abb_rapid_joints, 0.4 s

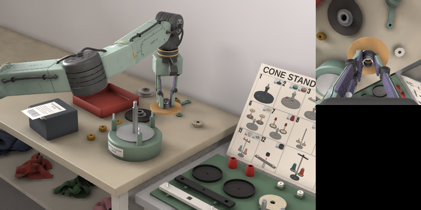R joints 77 103 -84 88 103 -96 -43, 696 -287 897, 0 0 -100, 82 -57 0, 25. Torso joints 591. Base. Camera -433 -1293 1571, 67 62 -42, 69 -73 2
MoveAbsJ [76.9,103.2,-83.9,88.3,103.1,-96.2,-42.7], vmax, fine, tool0;
g_MoveTo 25.4;
Set_torso [591.5];
Set_base [0.0,0.0,0.0];

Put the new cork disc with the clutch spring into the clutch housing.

MoveAbsJ [79.5,110.0,-77.0,85.5,109.6,-103.8,-44.9], vmax, fine, tool0;
g_MoveTo 16.9;
Set_base [-0.1,0.0,0.0];
